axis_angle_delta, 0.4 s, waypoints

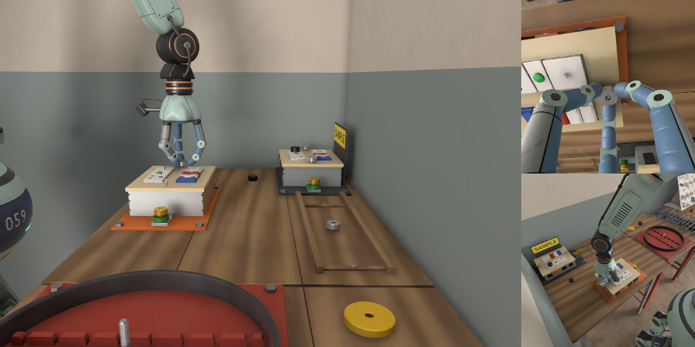R 357 187 80, 0 0 -100, 68 73 0, 18, tips 0 -17 146, 15 8 146, -14 10 146. Base. Camera 464 -718 271, 8 97 -24, 100 -8 0

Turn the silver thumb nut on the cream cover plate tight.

position: 0.0 -0.1 0.0; rotation: 0.00 0.00 -1.00 52.1; gripper: 0.3; thumb: 0.0 2.1 -1.1; index: -2.4 -1.5 -1.7; middle: 2.3 -1.5 -1.6
base: 0.0 0.0 0.0
